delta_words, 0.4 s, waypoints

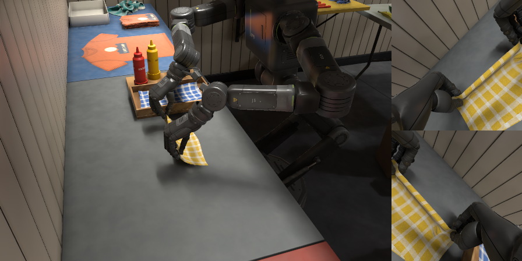R -117 633 1003, -2 100 -1, -87 -2 -49, 0, tips 14 33 123, 22 46 124, 4 45 125, -13 47 122, -27 49 109. L -54 634 801, -2 100 0, 100 2 9, 0, tips 15 -38 126, 23 -50 126, 4 -51 126, -12 -47 122, -28 -49 109. Base. Camera 688, 0 57 82, 100 0 0

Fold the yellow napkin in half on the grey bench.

R left 31 down 39 near 10 tipaway 0t502510497i499493497m501498499r500500500l500501500 L left 31 down 38 near 10 tipaway 0t502480493i498511496m500506497r500500500l500500500 B500500500
